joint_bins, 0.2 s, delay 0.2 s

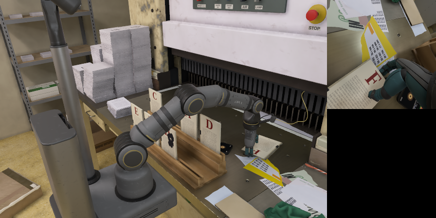R joints 18 49 14 66 -12 67 158, 594 -91 903, 56 18 -81, -77 -25 -59, 54, tips 13 6 104, 18 72 105, 4 73 105. Torso joints 548. Base. Camera -235 -703 1565, 48 77 -42, 83 -55 -6

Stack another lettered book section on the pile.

127 131 128 122 128 131 128 170 128 128 128 128 128 128 128 128 128 128 128 128 128
